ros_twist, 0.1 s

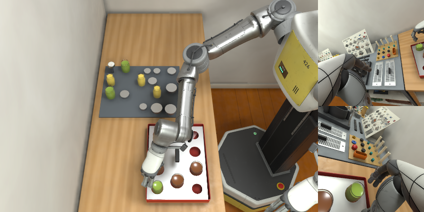R 728 177 105, 1 0 -100, 71 70 1, 61, tips 12 12 134, 26 90 136, 7 89 135, -11 44 71. L 384 450 361, 0 0 -100, -95 -30 0, 104, tips 9 10 133, 25 -112 135, 6 -113 135, -11 -113 131. Base. Camera 809 595 1268, -13 -54 -83, -97 24 0

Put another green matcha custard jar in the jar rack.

right_twist: {linear: {x: 0.058, y: -0.231, z: 0.035}, angular: {x: 0.00, y: -0.02, z: -0.23}}
right_gripper: {position: 0.062}
right_thumb: {thumb_x: 0.000, thumb_y: 0.000, thumb_z: 0.000}
right_index: {index_x: 0.000, index_y: 0.000, index_z: 0.000}
right_middle: {middle_x: 0.000, middle_y: 0.000, middle_z: 0.000}
right_ring: {ring_x: 0.000, ring_y: 0.000, ring_z: 0.000}
left_twist: {linear: {x: 0.000, y: 0.000, z: 0.000}, angular: {x: 0.00, y: 0.00, z: 0.00}}
left_gripper: {position: 0.104}
left_thumb: {thumb_x: 0.000, thumb_y: 0.000, thumb_z: 0.000}
left_index: {index_x: 0.000, index_y: 0.000, index_z: 0.000}
left_middle: {middle_x: 0.000, middle_y: 0.000, middle_z: 0.000}
left_ring: {ring_x: 0.000, ring_y: 0.000, ring_z: 0.000}
cmd_vel: {linear: {x: 0.000, y: 0.000}, angular: {z: 0.00}}
